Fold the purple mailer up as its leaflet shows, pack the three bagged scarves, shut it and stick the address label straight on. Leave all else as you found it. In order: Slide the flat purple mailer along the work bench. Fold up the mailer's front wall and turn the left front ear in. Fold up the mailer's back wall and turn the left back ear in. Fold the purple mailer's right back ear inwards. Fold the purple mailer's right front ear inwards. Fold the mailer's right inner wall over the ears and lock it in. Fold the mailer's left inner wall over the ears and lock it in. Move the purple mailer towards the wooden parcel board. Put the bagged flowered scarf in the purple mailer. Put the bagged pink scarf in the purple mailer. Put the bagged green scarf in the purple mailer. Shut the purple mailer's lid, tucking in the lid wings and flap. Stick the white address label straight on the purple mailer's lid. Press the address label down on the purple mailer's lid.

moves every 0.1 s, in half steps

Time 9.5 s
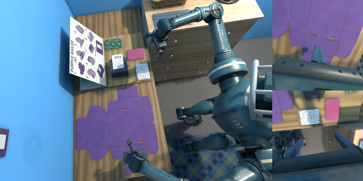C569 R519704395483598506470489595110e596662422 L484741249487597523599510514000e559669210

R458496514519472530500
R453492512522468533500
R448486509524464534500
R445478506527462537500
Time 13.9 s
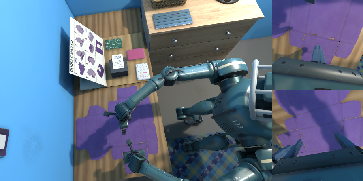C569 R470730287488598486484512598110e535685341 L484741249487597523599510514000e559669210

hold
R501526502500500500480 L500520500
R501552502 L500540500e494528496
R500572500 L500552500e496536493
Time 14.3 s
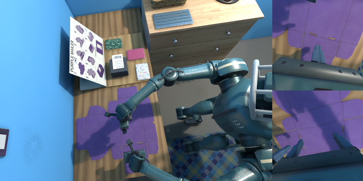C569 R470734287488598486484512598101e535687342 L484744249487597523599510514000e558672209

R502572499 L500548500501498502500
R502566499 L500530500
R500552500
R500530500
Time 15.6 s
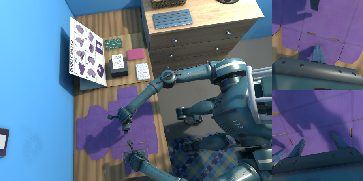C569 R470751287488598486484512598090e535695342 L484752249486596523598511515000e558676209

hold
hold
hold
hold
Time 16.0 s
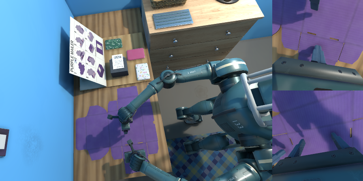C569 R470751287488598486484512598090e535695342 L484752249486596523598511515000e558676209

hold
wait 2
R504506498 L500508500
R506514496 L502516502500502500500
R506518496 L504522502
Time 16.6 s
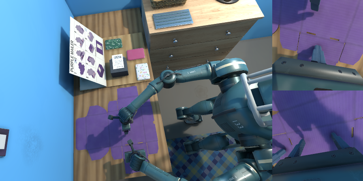C569 R471752286488598486484512598090e535696342 L484754250486596523598511514000e558676209

R506514494 L504520502
R504510496500502498500 L502512500
R504510496 L502510500
hold
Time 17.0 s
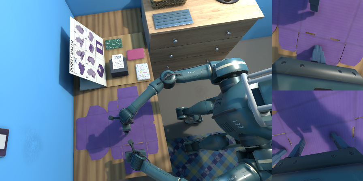C569 R471753286487598487485511598090e535696342 L485755250486596523598511514000e558677209

hold
R510512495498500498500 L508512501
R516514495 L514512499
R531514492e500518528 L528512498
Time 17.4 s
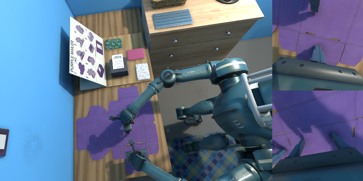C569 R472753286487598488484510598090e535696343 L486755250485596523598512514000e558677208

R541514491 L540512495
R553514488 L555514492e523488460
R563514489496500496500 L563514491e527490454
R575514488 L573514489e532486452
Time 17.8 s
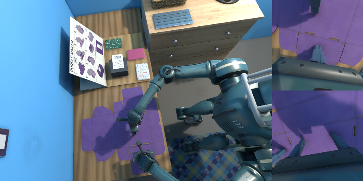C569 R481753284486598488483510598090e535698350 L495755249484596523598513514000e563673200

R579514486 L581516490498498496500e536488451
R583512484 L585516488e538496449
R585514484496500496500 L587516486e540506447
R585514484 L587516486e542508449
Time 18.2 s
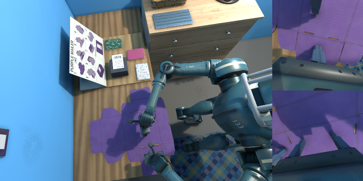C569 R500753281486598488482510598090e535698357 L513755246484596522598513515000e571671189

R583512486 L585516488e542508453
R579514486 L579516488e541514455
R571512487496500496500 L571516489500498496500e537516463
R561512489 L561516490
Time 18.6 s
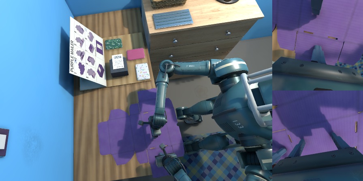C569 R514753279486598487482510598090e535699360 L527755244484596523598513516000e580672180

R549512492 L551516492
R537512493 L539516493
R524512496 L526516496
R514512497 L518516497
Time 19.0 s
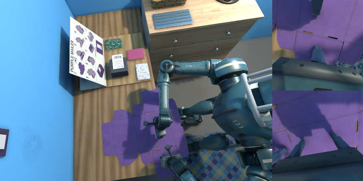C569 R520753278487598487482510598090e535700360 L532755243484596523598513516000e584672176

hold
hold
hold
R504516496504502496500
R504522496516502499500
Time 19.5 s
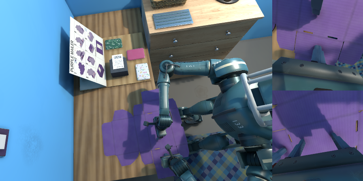C569 R520753278487598488482510598090e535699359 L533755243484596523598513516000e584672176

R504524496518502501500
R504520498510502499500
R504520498
hold
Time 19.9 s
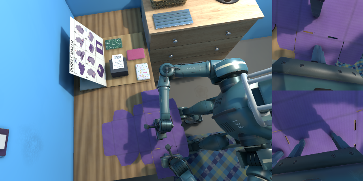C569 R520755278486599498483500599089e535698354 L533755243484596522598513516000e584672176

R502522498
hold
hold
L515490491
R502524498 L523466486502500494500
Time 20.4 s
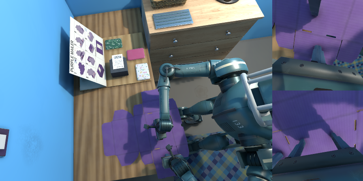C569 R520755278486599498483500599089e535698354 L535753242485596522598512516000e585672176

L531458484516500499500
L539470487530500502500
L543486491536498505500
L540498495538498505500
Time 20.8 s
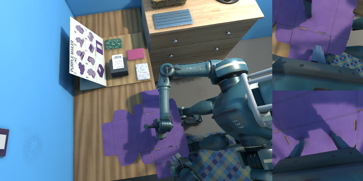C569 R520755278486599498483500599089e535698354 L543747240482589542598510519000e601676166

L540504497538500503500
L540506495538500503500
L538506495538498505500
L538504495538498505500
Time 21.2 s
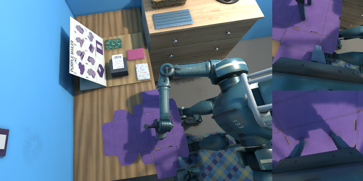C569 R520755278486599498483500599089e535698354 L552748239479573565597508522000e620686161

L541504493536500503500
L541504493536500503500
L541504493538500505500
L541504493538500505500
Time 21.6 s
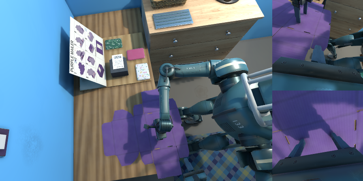C569 R520755278486599498483500599089e535698354 L561748238477552582597504524000e634691161

L541506493538502505500
L538514495538502505500
L534536497536500505500
L526556502532500504500
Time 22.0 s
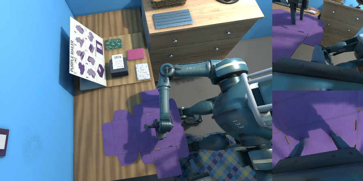C569 R520755278486599498483500599089e535698354 L570754237476528593597500525000e638692161

L510564521524500506500e426522498
L495560546516500505500e426540502
L480538575e433546507
L473512592
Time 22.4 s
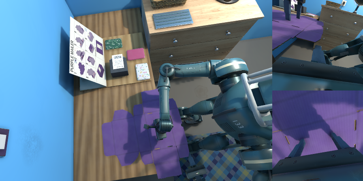C569 R520755278486599498483500599089e535698354 L568763249475517595597501525000e623699161

L475488588498500500500
L479470571494500498500
L485450541486502495500
L487434513480504495500
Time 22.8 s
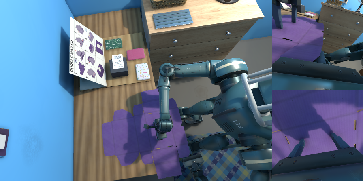C569 R520755278487599498483500599089e535698354 L564756261477525594597500524000e616700162

L484434501474502494500
L476436500470500494500
R502524498 L464442501469500492500e478436502
L452450498467498491500e461432509
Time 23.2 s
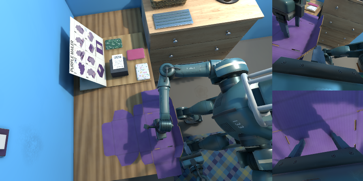C569 R520755278487599498483500599090e535698354 L560745261479543588597500524000e615687161

L444464494465498491500e445426518
L438476491465500491500e436430525
L437490489463502491500e432440531
R502524500 L437502489463502491500e429452537
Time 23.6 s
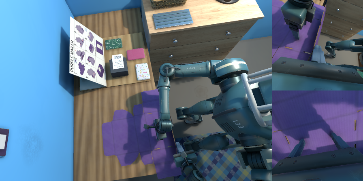C569 R520754278486599497484501599090e535698354 L548739259484569571597500522000e603673166

L437512489464502493500e431464539
L441522490468500496500e435478541
L451532490478500496500e450494530
L467538491488500499500e467518516
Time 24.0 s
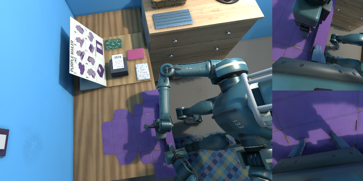C569 R520755278486599498483500599090e535698354 L538744258488582556598500521000e590668174

L475542492494498500500e480534502
L477548492e482542501
R504526500 L479548492e484534503
L484540493
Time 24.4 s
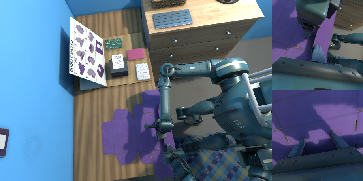C569 R520755278485599497483500599090e535698354 L536747258487582556598501521000e588674174

R504528500
hold
hold
hold
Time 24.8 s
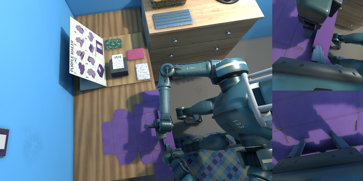C569 R520755278485599497483500599090e535698354 L535748258487582556598501521000e587675174

hold
L494516494498500500500
L505496492506502500500
R504526502 L517476489514504503540
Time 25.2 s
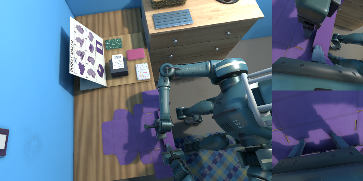C569 R520755278486599497483500599090e535698354 L536747258488580559598501520000e588676173

L535476493524502504540
R504526502 L548486496532500506540
L558496498534500507539
L566504501536502507500
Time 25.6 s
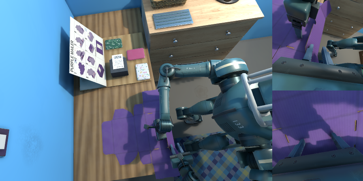C569 R520755278486599497484500599090e535698354 L547743258485564575598501519034e602684165

L574512498536506505500
L579516490536506505500
L576520480532506504500
L567524469526506504500
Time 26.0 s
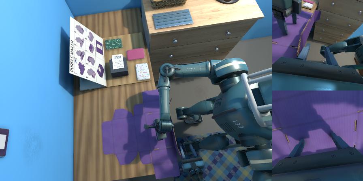C569 R520755278486599497484500599090e535698354 L564746255486543589599501515050e621693161

L533526454
L494524443504502500500
L462516447
L441506461
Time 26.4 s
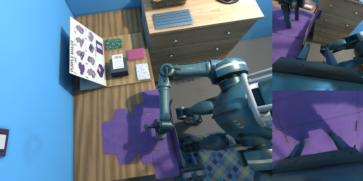C569 R520755278486599497484500599090e535698354 L561750244487539591599501514050e627694160

L431494487
L433486513502500500500e439500506
L443480536504500500500
L454478551506500500478
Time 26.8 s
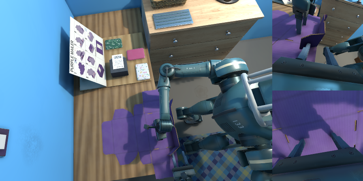C569 R520755278486599498484500599090e535698354 L549747248487537592599500513050e615694162

L473482562506500500500
L489488567506498502500
L497498562
L498506556502500500471
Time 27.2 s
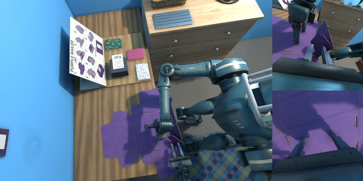C569 R520754278486599497483500599089e535698354 L546745261487534593599501514024e607696164

L499508536
L499506516
hold
hold
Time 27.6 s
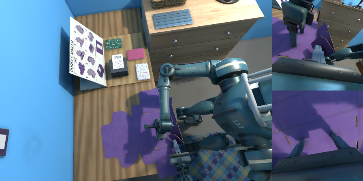C569 R520755278486599497483500599090e535698354 L546745264487534593599501514000e603697165

hold
hold
hold
L500502498500500500522
hold
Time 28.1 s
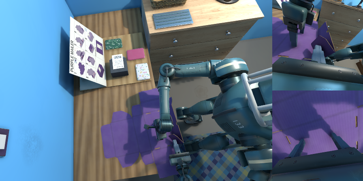C569 R520755278486599497483500599090e535698354 L546745264486534593599501514001e604697165

hold
L498502500
hold
R502524500
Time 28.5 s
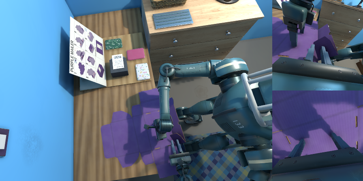C569 R520755278486599497483500599090e535698354 L546745264487534593599501514022e604697165

L498500496
L502492474
L506482448
L509478434
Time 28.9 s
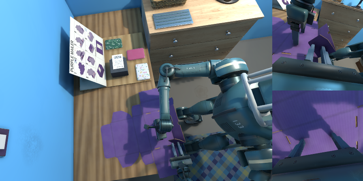C569 R520755278486599498483500599090e535698354 L547743259487534593599501514022e608696163

L507480438
L503488462
L499496486
hold
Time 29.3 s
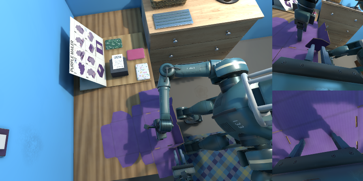C569 R520755278486599497483500599090e535698354 L548740250487534593599501514022e615694162

hold
hold
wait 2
L498504500
hold
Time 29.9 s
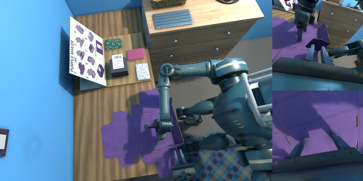C569 R520755278486599498483500599090e535698354 L548740250487534593599501514022e615694162

L498502500
hold
hold
R502514500 L482504475498496498478
R504502502 L464508449496490498500e502490498
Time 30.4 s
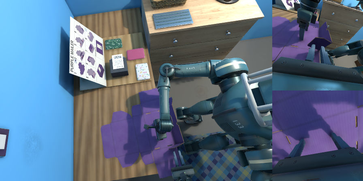C569 R520755278487599498483500599090e535698354 L547741248486535593599501515019e615694162

R514486507500500500500 L441510433496488500500
R529474512 L425512432496488500500
R554478526500496502500 L408514445498488500500
R575494538500494502500 L399516458502490500500
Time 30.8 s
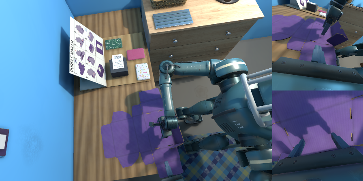C569 R529751282486599497481500598090e535697358 L528743234477537590597500524000e609694163

R573506538500494502500 L394516468502490500500
R558512528500496502500 L394514470502490502500e426514531
R531518516500498506500 L394514468502490502500e419516538
R512524507499498512500 L398516468502492500500
